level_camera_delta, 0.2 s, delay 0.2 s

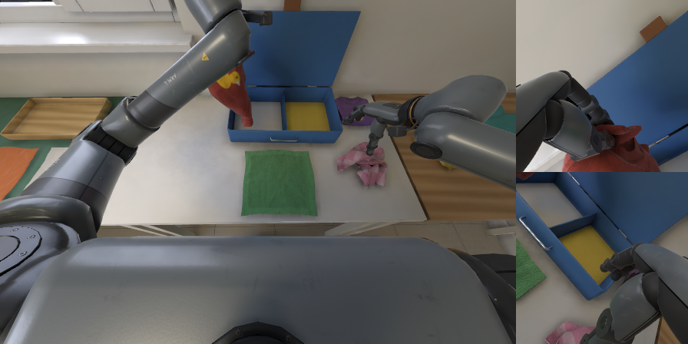R 294 398 324, 0 100 0, -27 0 96, 96, tips 17 -13 122, 29 106 123, 6 107 125, -18 107 121. L -59 251 523, 0 93 37, 1 37 -93, 2, tips 15 -36 124, 24 -54 125, 6 -55 126, -13 -47 121. Base. Head 0 63. Camera 570, 0 89 45, 100 0 0

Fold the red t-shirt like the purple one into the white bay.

R500500500t500500500i500499500m500500500r500500500 L472454482509500500498t505466484i498520491m500512493r501504498 B500500500
